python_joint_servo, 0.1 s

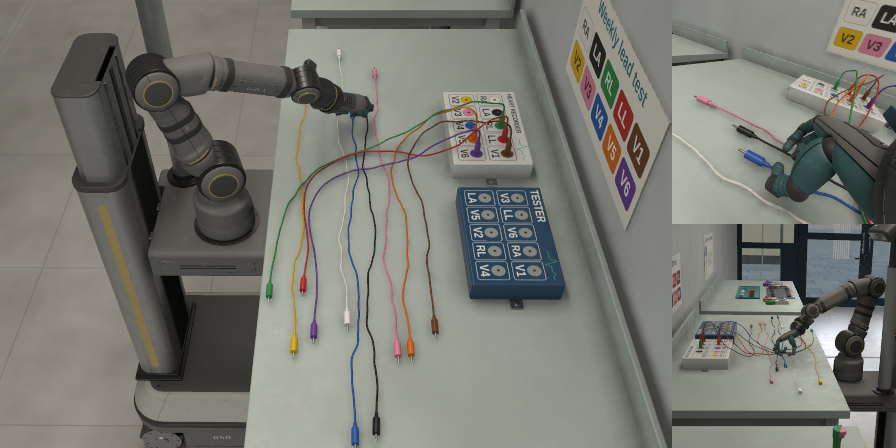R joints -19 -28 5 141 25 23 15, 349 199 880, -2 50 -86, 100 2 -1, 10, tips 14 24 90, 15 56 91, 5 37 62. Torso joints 358. Base. Camera 333 -1155 1917, -1 69 -72, 100 1 -1
arm.servo_j([-0.340, -0.489, 0.089, 2.459, 0.438, 0.406, 0.262])
arm.gripper.move(0.010)
arm.move_thumb(0.014, 0.024, 0.090)
arm.move_index(0.015, 0.056, 0.091)
arm.move_middle(0.005, 0.037, 0.062)
torso.move(0.358)
base.move(0.000, 0.000, 0.000)

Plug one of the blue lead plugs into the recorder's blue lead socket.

arm.servo_j([-0.340, -0.466, 0.118, 2.459, 0.440, 0.377, 0.282])
arm.gripper.move(0.009)
arm.move_thumb(0.014, 0.025, 0.090)
arm.move_index(0.015, 0.055, 0.091)
